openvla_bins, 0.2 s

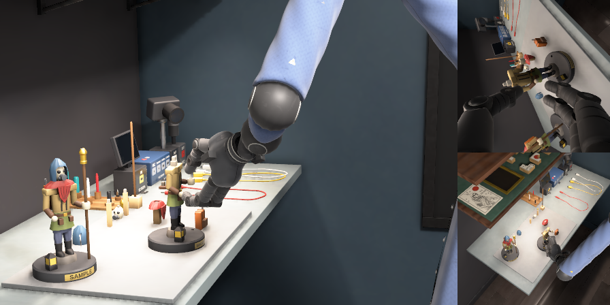R -75 61 1570, -51 36 78, 14 93 -34, 39, tips 0 -32 177, 15 30 178, -15 30 178. Base. Camera 548, -2 -98 -20

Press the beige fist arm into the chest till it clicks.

121 119 129 115 118 104 66 128 128 128 128 128 128 128 128 128 128 128 128
